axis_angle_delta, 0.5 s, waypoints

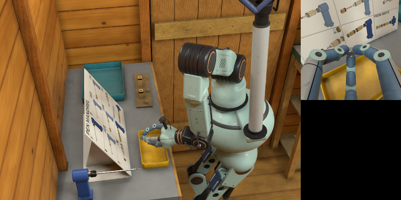R 341 131 112, 82 -46 -34, -58 -69 -44, 9, tips 0 -12 146, 11 6 146, -11 6 146. Base. Camera 408 1253 1219, -6 -77 -63, -99 11 -3

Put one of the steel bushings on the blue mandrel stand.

position: -1.6 10.5 1.2; rotation: -0.43 -0.41 0.80 35.0; gripper: 0.0; thumb: 0.0 1.1 -0.6; index: -1.6 -0.9 -0.9; middle: 1.6 -0.9 -1.0
